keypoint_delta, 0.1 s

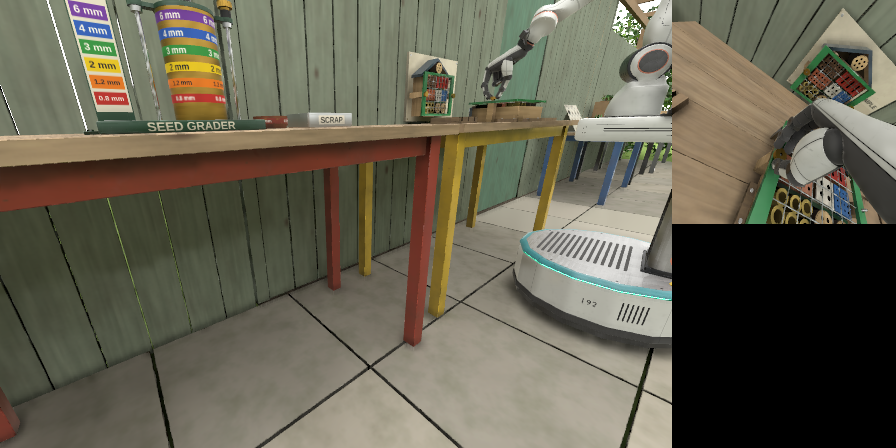R 728 -112 1408, -2 100 4, -57 -4 82, 17, tips 21 48 176, 34 85 178, 9 87 178, -14 61 79, -31 59 72. Base. Camera 807, -1 33 94, 100 2 0

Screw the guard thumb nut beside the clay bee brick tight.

R497501499492498511518500491t502515495i499492498m500492497r500500500l501500500 B500500500
